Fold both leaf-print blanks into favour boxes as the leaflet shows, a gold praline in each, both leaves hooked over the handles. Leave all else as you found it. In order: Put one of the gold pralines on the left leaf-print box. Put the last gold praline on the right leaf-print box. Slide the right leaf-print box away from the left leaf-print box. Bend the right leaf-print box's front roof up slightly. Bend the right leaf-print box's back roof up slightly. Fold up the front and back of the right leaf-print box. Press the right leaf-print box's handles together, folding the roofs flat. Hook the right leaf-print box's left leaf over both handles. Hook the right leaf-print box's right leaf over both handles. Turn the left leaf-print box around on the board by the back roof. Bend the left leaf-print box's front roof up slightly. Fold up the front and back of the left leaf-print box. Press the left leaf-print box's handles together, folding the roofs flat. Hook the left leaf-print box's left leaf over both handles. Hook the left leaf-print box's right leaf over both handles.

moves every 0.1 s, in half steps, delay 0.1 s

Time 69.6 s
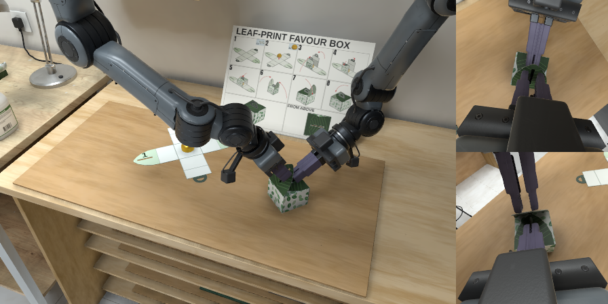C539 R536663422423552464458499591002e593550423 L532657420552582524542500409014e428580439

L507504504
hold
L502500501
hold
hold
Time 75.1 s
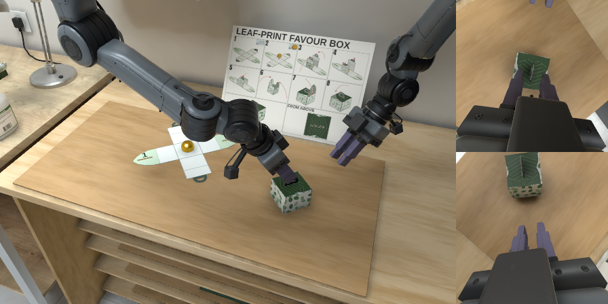C539 R566659435449584480458496590034e609531415 L528655418547586519538500408045e425580440

R525476506510506467539 L430486470490500526528
R527476506510506467500 L431486471490500526500
R522476504507506471524 L432488477488498526500
R491484495502516480500 L441500516490484518500
R454496486497526489500 L452510556493470508500
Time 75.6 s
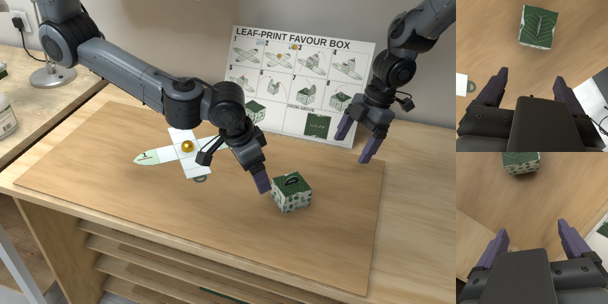C539 R572653436475596489463501593094e614523409 L510651411525596510540499409080e415580439

R439500482493530494500 L457514573493466502500
R437500481493530496500 L457516573493466502500
R439500480493532496500 L460516571495464503500
R439498480493532494500 L459514573495464503500
R439498480493530494500e489520509 L459514573495464503500
